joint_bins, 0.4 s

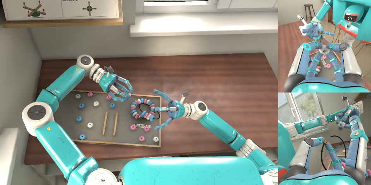R joints 40 19 -40 96 142 -44 66, 389 74 199, -18 92 35, 39 40 -83, 6, tips 0 -9 123, 75 0 122, 0 10 123, -75 0 122. L joints 79 65 -74 80 -12 88 -140, 440 189 233, -48 -83 -29, -72 19 66, 20, tips 0 17 123, 17 0 123, 0 -17 123, -17 0 122. Torso joints 368. Base. Camera -138 196 1080, 57 -5 -82, -3 -100 4

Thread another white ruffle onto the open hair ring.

129 128 128 129 128 129 129 0 128 128 128 128 128 128 128 128 128 128 128 128 107 103 134 158 166 90 105 11 128 128 128 128 128 128 128 128 128 128 128 128 127 128 128 128
